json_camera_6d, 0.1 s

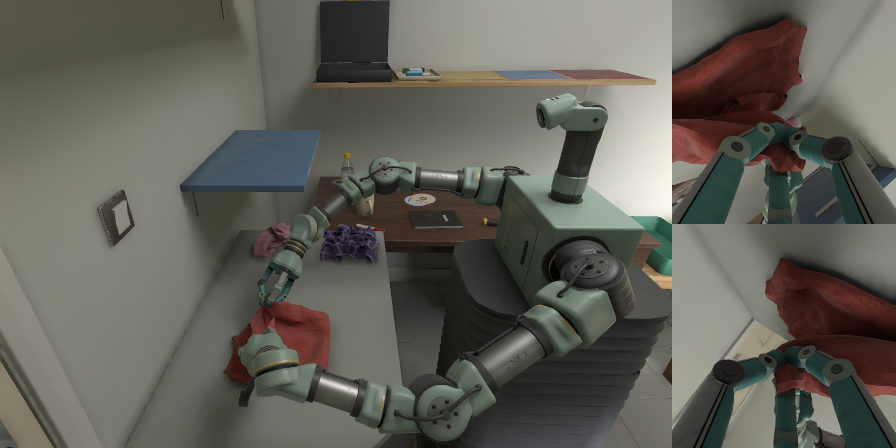R -183 207 1021, -42 82 -39, 90 32 -29, 2, tips 0 -8 147, 10 3 148, -7 7 148. L -180 278 891, -33 8 94, -94 1 -34, 1, tips 0 6 147, 7 -1 148, -7 -11 148. Base. Camera 1543, -2 -88 -48
{"right": {"position": [-0.183, 0.207, 1.021], "rotation": [0.114, 0.478, 0.871, 0.901, 0.320, -0.293], "gripper": 0.002, "thumb": [0.000, -0.008, 0.147], "index": [0.010, 0.003, 0.148], "middle": [-0.007, 0.007, 0.148]}, "left": {"position": [-0.180, 0.278, 0.891], "rotation": [0.040, 0.996, -0.075, -0.942, 0.012, -0.336], "gripper": 0.001, "thumb": [0.000, 0.006, 0.147], "index": [0.007, -0.001, 0.148], "middle": [-0.007, -0.011, 0.148]}, "base": [0.000, 0.000, 0.000]}

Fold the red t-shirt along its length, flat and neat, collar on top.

{"right": {"position": [-0.193, 0.227, 1.031], "rotation": [0.263, 0.477, 0.839, 0.867, 0.264, -0.422], "gripper": 0.033, "thumb": [0.000, 0.018, 0.130], "index": [-0.023, -0.013, 0.121], "middle": [0.025, -0.014, 0.119]}, "left": {"position": [-0.190, 0.298, 0.902], "rotation": [0.193, 0.978, -0.075, -0.920, 0.154, -0.360], "gripper": 0.036, "thumb": [0.000, -0.020, 0.129], "index": [-0.027, 0.016, 0.118], "middle": [0.023, 0.013, 0.121]}, "base": [0.000, 0.000, 0.000]}
